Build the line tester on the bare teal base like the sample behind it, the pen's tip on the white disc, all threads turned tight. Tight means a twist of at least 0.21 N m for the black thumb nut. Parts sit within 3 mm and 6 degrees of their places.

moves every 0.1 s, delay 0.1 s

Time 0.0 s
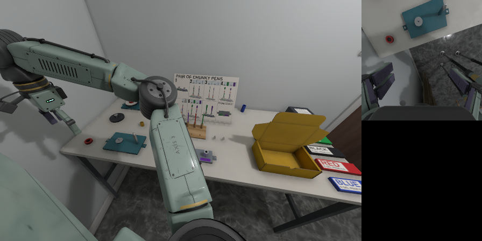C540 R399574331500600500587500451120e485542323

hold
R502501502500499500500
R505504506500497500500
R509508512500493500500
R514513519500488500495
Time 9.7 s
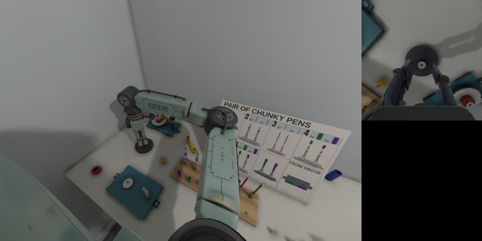C540 R450621358500600499464500593045e535571330

R500518500501500500500
R500513500
R500509500
hold
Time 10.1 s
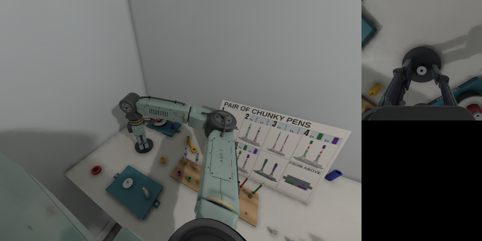C540 R450628358500600500464500593045e535575331

hold
R500500500
R500500500500500500467
hold
hold
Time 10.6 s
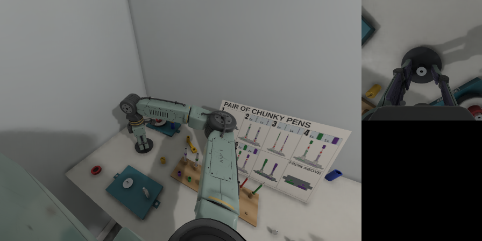C540 R450629358500600500464500593044e536575331

hold
hold
hold
hold
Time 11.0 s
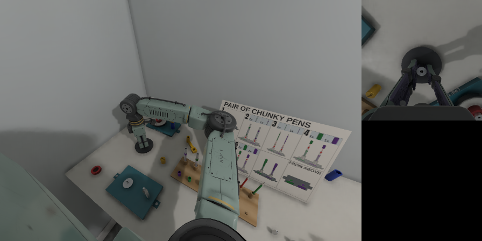C540 R450629358500600500464500593020e536575331

hold
hold
hold
R500500500500500500490
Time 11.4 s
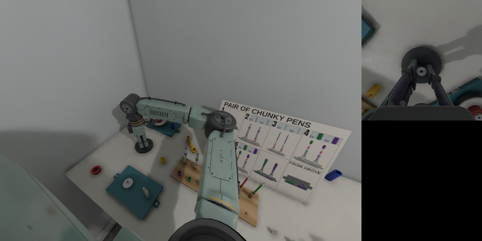C540 R450629358500600500464500593020e536575331

hold
hold
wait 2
R500495499e499495500
R500489497499500500500e501490499
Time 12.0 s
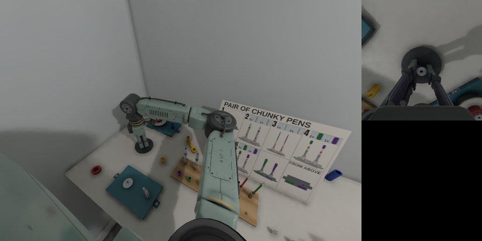C540 R450629358500600500464500593020e536575331

R499483487499499500500
R499479476500496500500
R498477463500491500500
R497477453500486500500
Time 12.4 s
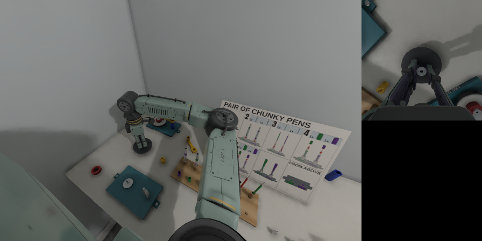C540 R449623353500600500462500592020e536572330

R497481451500483500500e502491498
R498486451499482500500e500493499
R497491448499481500500e497494500
R495495445499481500500e492497502
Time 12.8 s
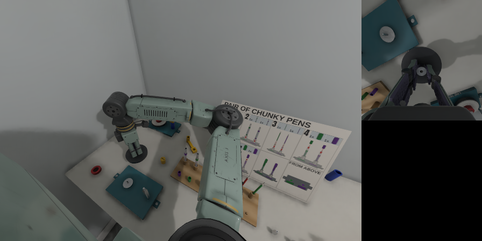C540 R448615333500600500443500582020e538568329

R494498448499484500500e489497503
R495500454499489500500
R497503466499494500500
R498505480
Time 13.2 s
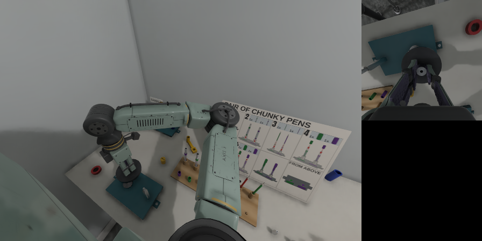C540 R446614312500600500426500567020e534566330

R499505491
R499503498
R499501500
hold
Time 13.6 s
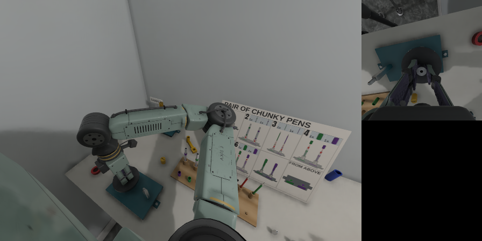C540 R446616307500600500425500566020e532567331

R500500500
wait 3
R499502499
R499505497
R499507497
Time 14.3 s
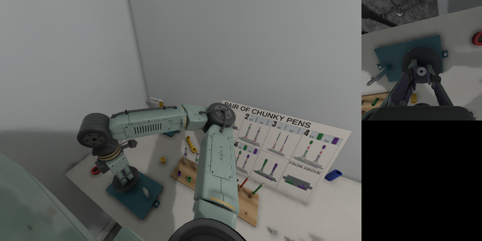C540 R446617307500600500425500566020e532568331

R499507498
R499507499
R500507500
R500508499
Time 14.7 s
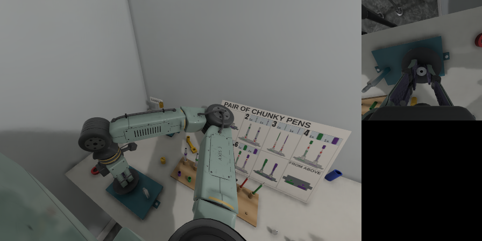C540 R445620306500600500425500566020e531569331

R500508499
R500508499
R501506499
R501504499
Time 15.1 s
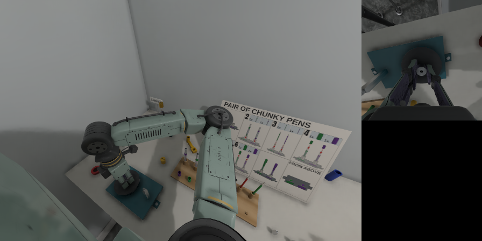C540 R445623306500600500425500566020e531571332

hold
hold
R501502499500499500516
hold
R500502500
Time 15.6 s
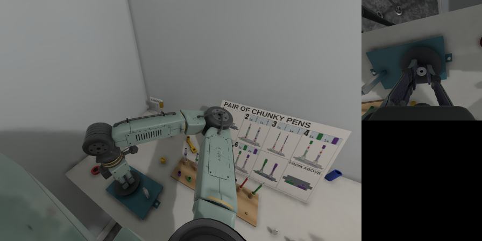C540 R445624306500600500424500565021e532572332

hold
R500500500
hold
hold
hold
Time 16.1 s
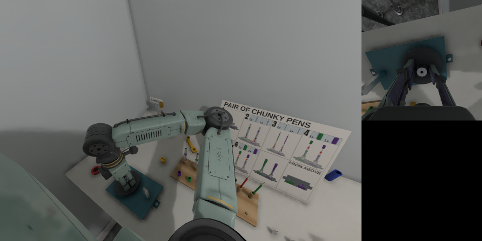C540 R445624306500600500424500565036e531572332

R500494500
R500487500
R502484500
R507485501500501499500e506489497
R518485503500502499500
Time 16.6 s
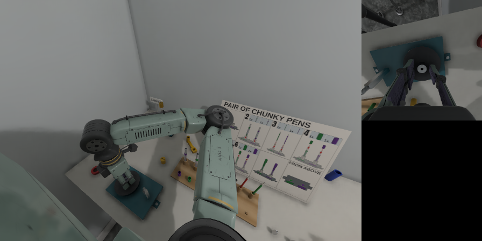C540 R445620306500600500424500565036e532570331

R531484504500502500500
R543482505500503500500e547496482
R551480506500504500509e558482470
R553481507500505500500e559482463
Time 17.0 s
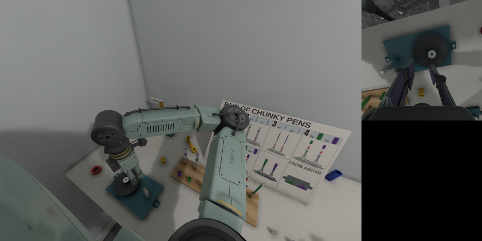C540 R457613307500600500426500568036e545567326

R555481507500506499515e558486458
R554482507500506499500e553486453
R554482507500506499510e550485447
R554482506499506500500e545487442
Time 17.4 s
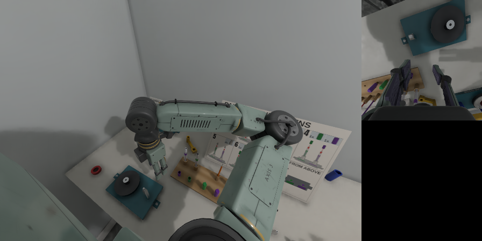C540 R480605310500600501432499573052e569560308

R556482507499506500516e541491439
R554482507500506499500e533490440
R554482507500506499531e526487438
R554482507500506499500e519484438
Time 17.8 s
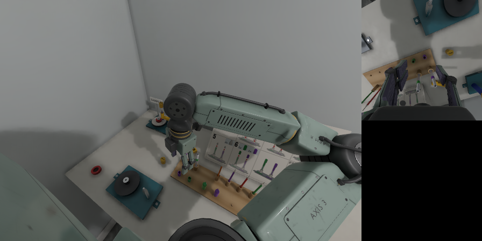C540 R503598312499600500438499579071e586557283

R554483506500506499532e514490444
R556483506500505499500e509489445
R554484505500504499500e506495455
R552485505500504499500e502492459
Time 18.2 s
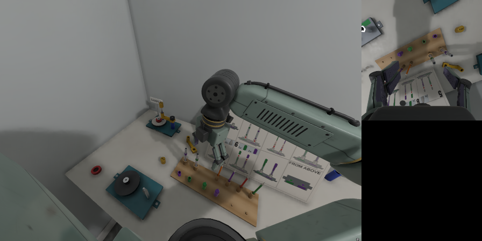C540 R525590315500600500445500583104e593552259

R545487504500503500500e499491467
R534490503500502499500e498492477
R521494502
R509498501
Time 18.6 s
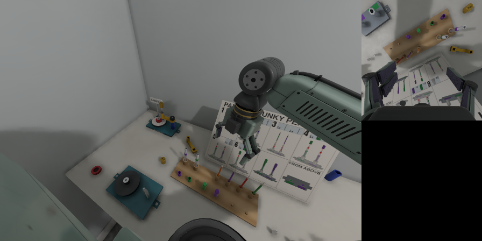C540 R545585316499600500449500586110e593550244

R503499501
hold
hold
hold
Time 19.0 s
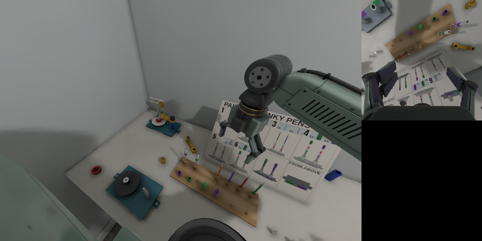C540 R547584316500600500449500586110e593550244

B499498500
B499495500
B499491500
B500487500
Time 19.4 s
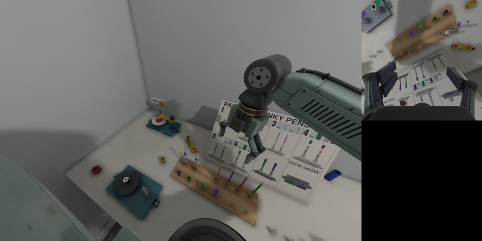C540 R547584316501600500449500586110e593550244

B500483500
B499480500
B498478500
B498474500
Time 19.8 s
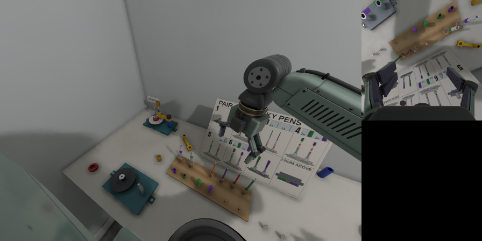C540 R547584316501600500449500586110e593550244

B499471500
B499468500
B498465500
B498463500
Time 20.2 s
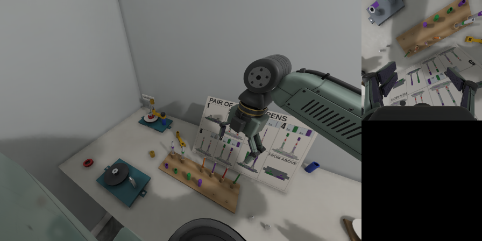C540 R547584316501600500449500586110e593550244

B498461500
B498459500
B497458500
B497457500
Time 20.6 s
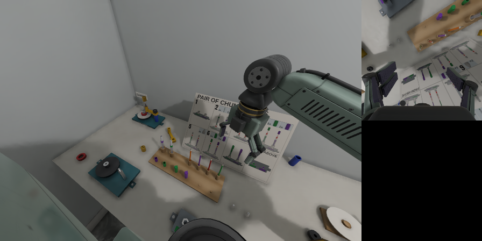C540 R547584316501600500449500586110e593550244

B498455500
B498454500
B498454500
B497454500
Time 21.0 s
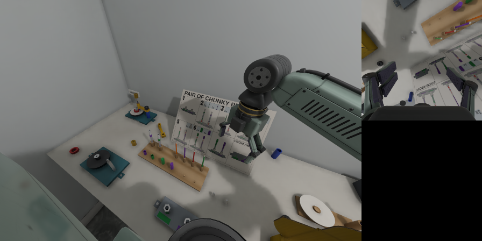C540 R547584316500600500449500586110e593550244

B497454500
B497453500
B498454500
B498457500
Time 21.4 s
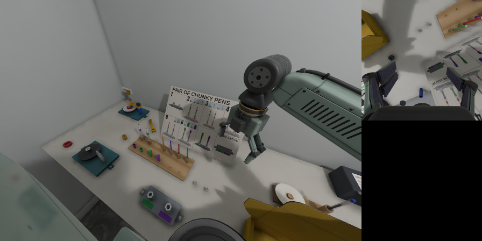C540 R547584316500600500449500586110e593550244

B498458500
B498459500
B498460500
B498463500
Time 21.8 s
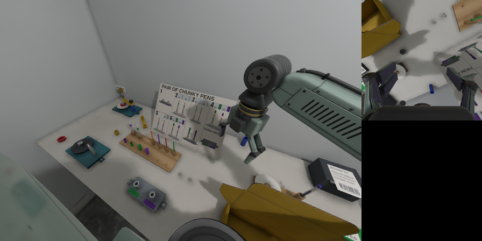C540 R547584316500600500449500586110e593550244

B498466500
B498468500
B498471500
B499474500
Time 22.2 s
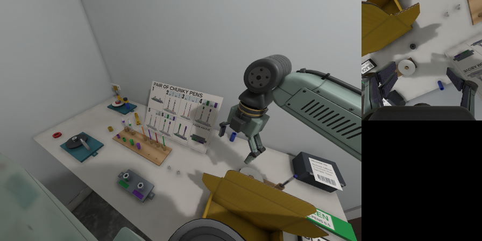C540 R547584316500600500449500586110e593550244

B499478500
B499481500
B499484500
B499487500
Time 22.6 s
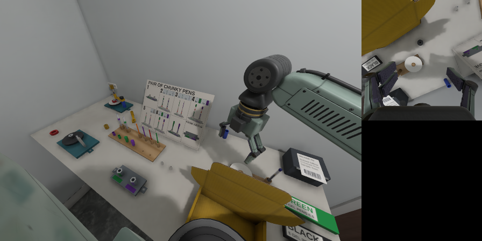C540 R547584316500600500449500586110e593550244

B500491500
B500495500
hold
hold
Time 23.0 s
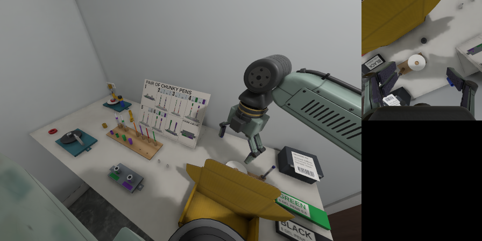C540 R547584316500600500449500586110e593550244

R502504500
R504511501
R508521502500501500500e502506493
R512530502500502500500e500500485
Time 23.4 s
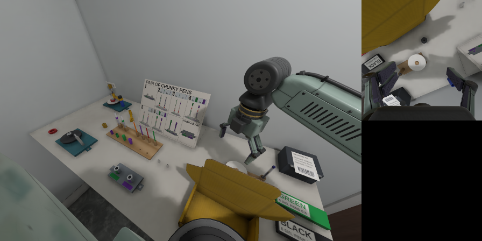C540 R548586316500600500449500586110e594551244

R517538502500504500500e501505484
R519542503500505500500e504514488
R520546503500505500500e506522491
R519546503501505500500e505523492
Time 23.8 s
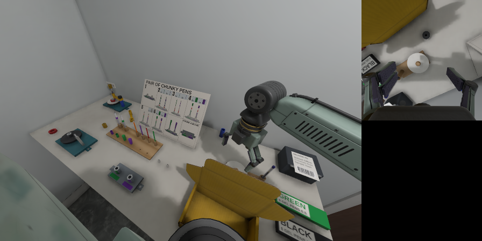C540 R554601318500600500453501588110e595554238

R515541503501504500500e504520494
R512534502500503500500
R508524501
R504515500
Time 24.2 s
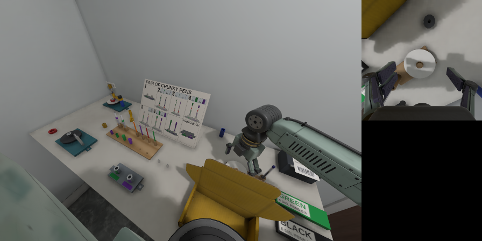C540 R561618319500600500458500591110e596563236

R501508500
R501505501
hold
hold
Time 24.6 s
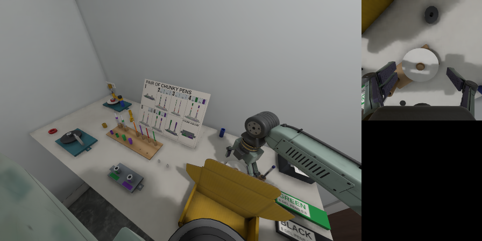C540 R562623319500600500459500591110e597566236

hold
R500502499
R501505498
R501509498500501500500
R501511498
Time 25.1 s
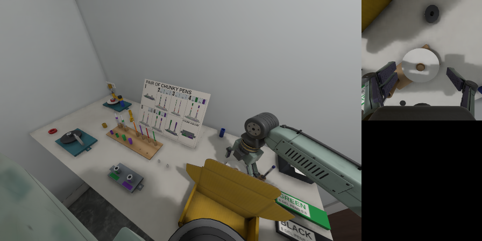C540 R562624318500600500459500591110e597566235

R501510499
R500507500
R500503500
hold
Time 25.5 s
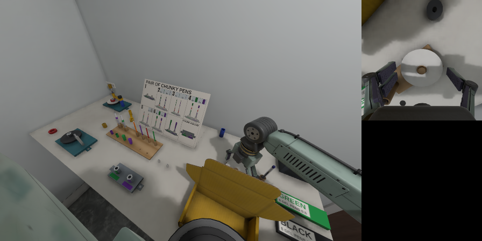C540 R562628318500600500459500591110e597568235

hold
R500500500500500500480
hold
hold
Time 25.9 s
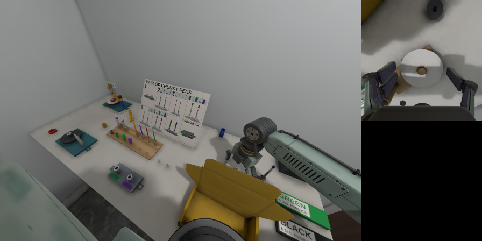C540 R562628318500600500459500591108e597569235

hold
hold
hold
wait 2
R500495500e499494500
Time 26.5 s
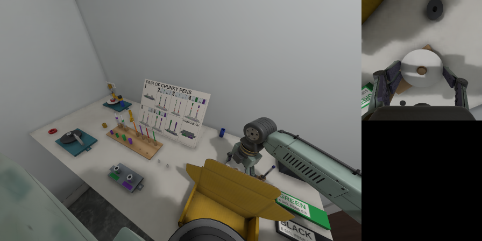C540 R562628318500600500459500591092e597569235

R499488500501500500500
R498481500
R495476499500499500500
R489467498500497500500e497483503
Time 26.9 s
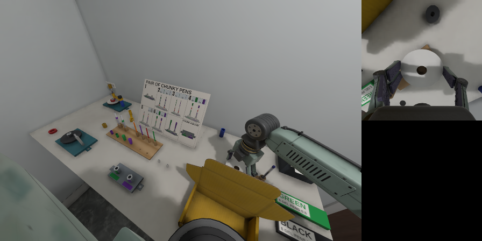C540 R562623318500600501459499591092e597566234

R483459497500495500500e496478504
R479455496500493500500e495477508
R477452496499492500500e495476510
R477452497499492500500e494476512
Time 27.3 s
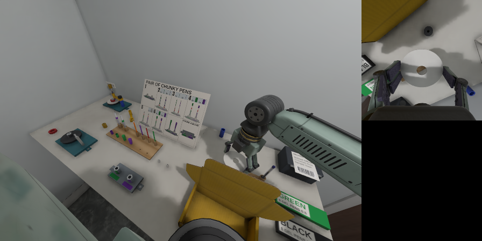C540 R554605317500600501452499588092e595558236

R476452497499492500500e493476512
R477456497500494501500e492477511
R481463497500496501500e493481509
R486472497e494485507
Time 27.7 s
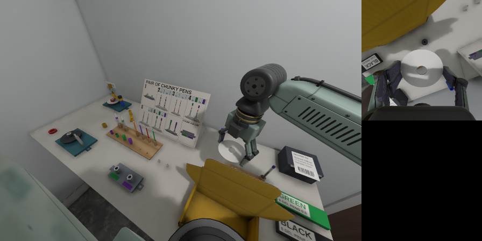C540 R545586315500600501444499583092e592548241

R491483498
R496492500
hold
hold
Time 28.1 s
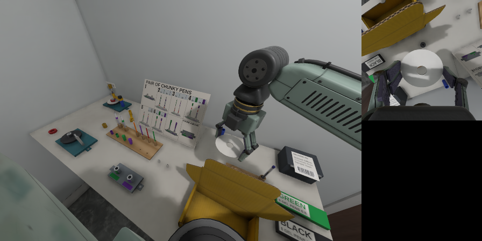C540 R542580315500600501443499582092e591543243

R500501500
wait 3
B500503500
B500506500
B501510500
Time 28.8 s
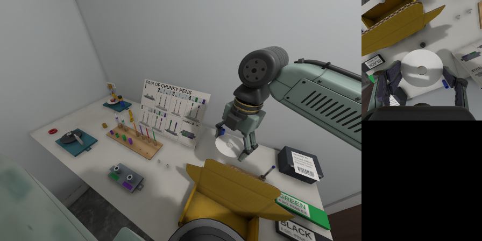C540 R542580315500600501443499582092e590543243

B501514500
R500500500 B501518500
B501521500
B501524500
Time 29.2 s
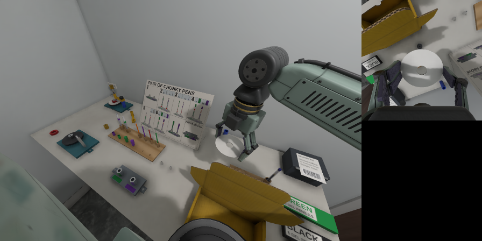C540 R542580315500600501443499582092e591543243

B502526500
B502529500
B502532500
B502535500
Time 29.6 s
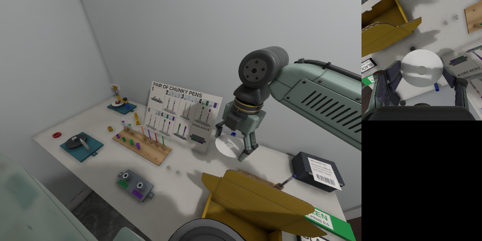C540 R542580315500600501443499582092e591543243

B502537500
B502539500
B502541500
B502542500
